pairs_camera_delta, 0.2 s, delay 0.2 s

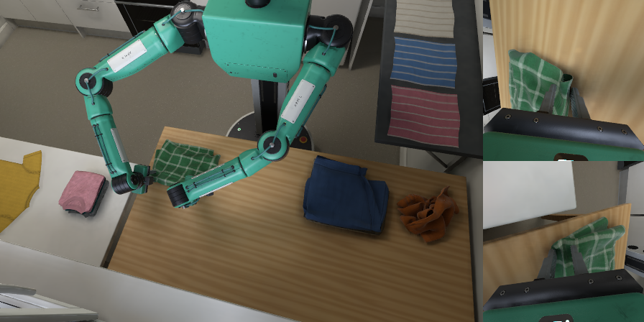R -383 65 1323, 20 -7 98, 15 -98 -10, 27. L -175 106 1283, 21 -6 98, -16 98 10, 28. Base. Camera 1984, -9 -43 -90

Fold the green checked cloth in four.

R: position x=-4 y=+5 z=-20 rotation rx=-0.5 ry=-0.2 rz=+0.1 grip=+1 | L: position x=-7 y=+3 z=-27 rotation rx=-0.2 ry=+0.2 rz=+0.2 | base forward=+0 left=+0 turn_left=+0.0
